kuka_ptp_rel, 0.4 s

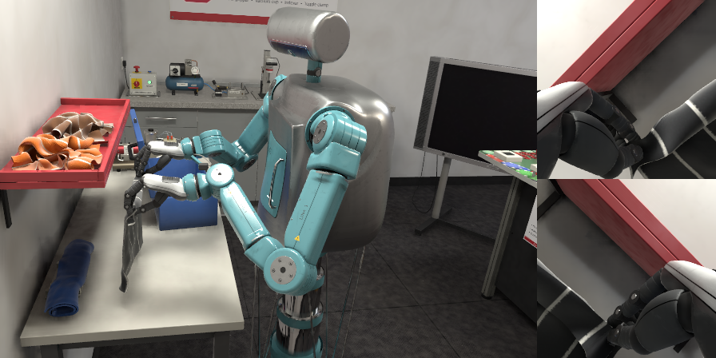R joints 22 30 -46 133 -25 -74 55, 478 -132 265, 65 1 -76, 76 1 65, 0, tips 15 37 125, 24 48 125, 5 50 126. L joints 24 28 -47 130 -26 -73 54, 483 112 266, 65 -3 -76, -75 4 -66, 0, tips 16 -41 122, 21 -54 125, 4 -52 123. Torso joints 440. Base. Camera 405 1156 768, -21 -90 -37, -98 20 6

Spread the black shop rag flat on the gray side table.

R: PTP_REL {A1 1.17, A2 0.29, A3 -0.38, A4 0.24, A5 -2.42, A6 1.04, A7 0.85}
L: PTP_REL {A1 0.50, A2 0.12, A3 0.40, A4 0.22, A5 -2.04, A6 2.13, A7 0.41}
SET_torso({t1 -0.9})
